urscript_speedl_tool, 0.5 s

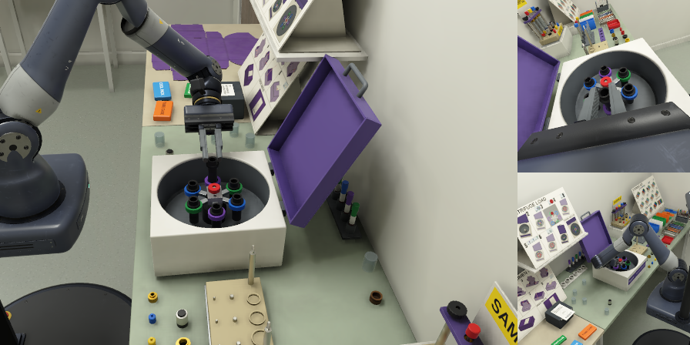R -69 623 862, 15 45 -88, -99 0 -17, 20. Base. Camera 792, 3 61 79, 100 -6 0

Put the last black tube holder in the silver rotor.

speedl(in_tool([-0.070, 0.001, 0.032, 0.00, 0.00, 0.00]), a=5)
rq_move(223)
set_base([0.000, 0.000, 0.000])
